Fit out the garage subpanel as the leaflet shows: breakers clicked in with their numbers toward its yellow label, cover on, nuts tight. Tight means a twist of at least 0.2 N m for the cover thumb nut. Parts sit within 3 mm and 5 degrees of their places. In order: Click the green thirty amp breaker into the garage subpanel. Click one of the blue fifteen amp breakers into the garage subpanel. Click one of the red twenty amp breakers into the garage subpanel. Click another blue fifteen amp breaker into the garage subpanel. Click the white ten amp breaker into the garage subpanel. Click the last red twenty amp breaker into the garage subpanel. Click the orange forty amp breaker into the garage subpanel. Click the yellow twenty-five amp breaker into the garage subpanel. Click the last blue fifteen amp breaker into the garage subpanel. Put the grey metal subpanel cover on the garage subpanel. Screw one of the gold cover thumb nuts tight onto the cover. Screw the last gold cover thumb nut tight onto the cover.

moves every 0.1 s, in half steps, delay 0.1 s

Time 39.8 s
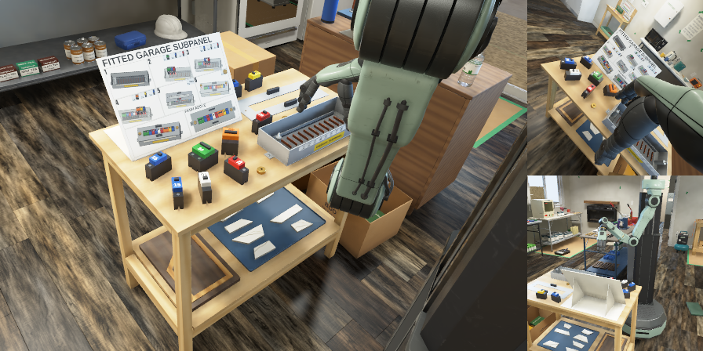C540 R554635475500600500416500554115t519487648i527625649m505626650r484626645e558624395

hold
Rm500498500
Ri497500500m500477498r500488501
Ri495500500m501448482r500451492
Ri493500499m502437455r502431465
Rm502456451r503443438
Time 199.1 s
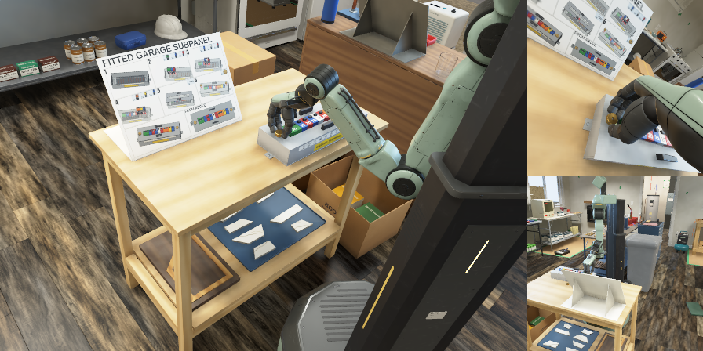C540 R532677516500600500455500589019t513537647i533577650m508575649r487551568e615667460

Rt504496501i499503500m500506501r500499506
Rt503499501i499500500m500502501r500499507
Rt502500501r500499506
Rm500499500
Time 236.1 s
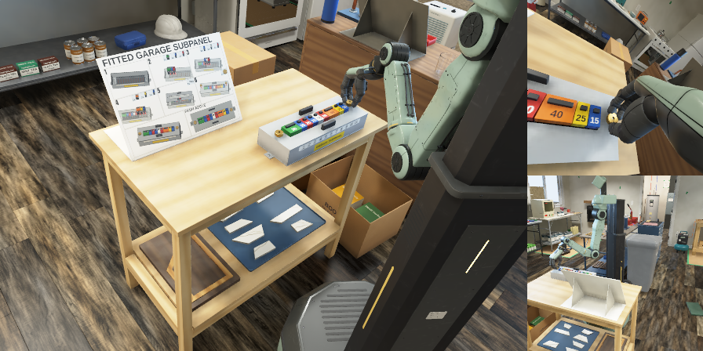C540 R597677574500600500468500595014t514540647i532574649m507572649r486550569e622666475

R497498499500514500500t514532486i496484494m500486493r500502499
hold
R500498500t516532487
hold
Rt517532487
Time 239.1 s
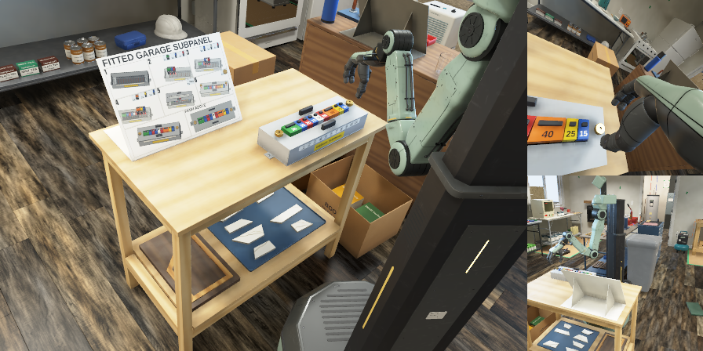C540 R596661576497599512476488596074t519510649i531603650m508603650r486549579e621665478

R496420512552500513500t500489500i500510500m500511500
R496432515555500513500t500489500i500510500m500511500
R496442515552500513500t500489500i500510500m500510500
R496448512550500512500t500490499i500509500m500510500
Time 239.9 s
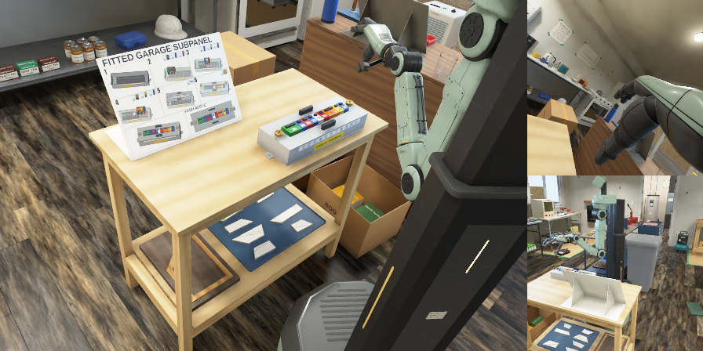C540 R594632584482566573484425564115t519487648i531625649m508625650r486549579e625668456

R498492504
R498498501
hold
hold
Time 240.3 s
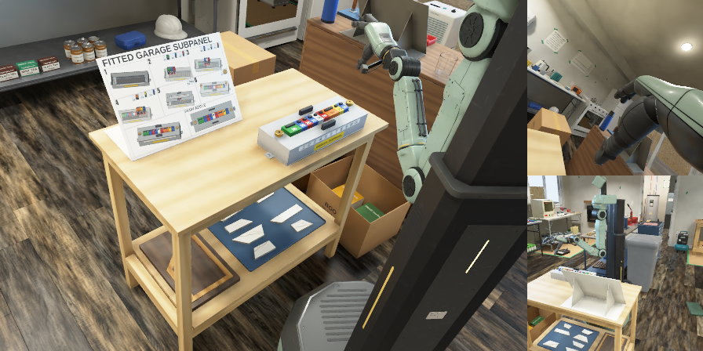C540 R594630585481560578486420558115t519487647i531625649m508625650r486549579e626668453

hold
hold
hold
hold
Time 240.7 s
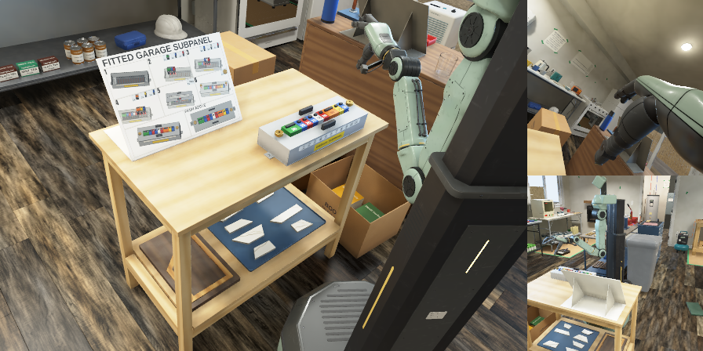C540 R594630585481560578486420558115t519487647i531625649m508625650r486549579e626668453

hold
hold
hold
hold
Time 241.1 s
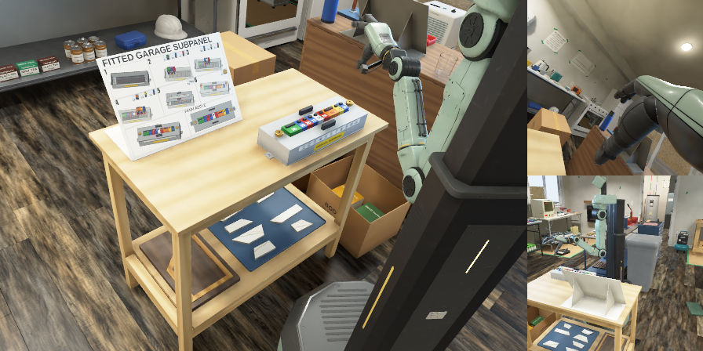C540 R594630585481560578486420558115t519487647i531625649m508625650r486549579e626668453

done
